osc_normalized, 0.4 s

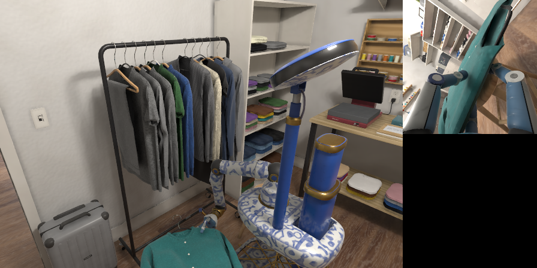R 308 302 541, -31 95 1, 3 2 -100, 43, tips 0 -13 144, 32 18 147, -29 25 147. Camera -485 1014 1633, 68 -61 -41, -67 -74 -1

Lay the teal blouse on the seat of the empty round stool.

[-0.005, 0.002, -0.237, 0.000, 0.000, 0.000, 0.61, 0.000, 0.000, 0.000, 0.000, 0.000, 0.000, 0.000, 0.000, 0.000]
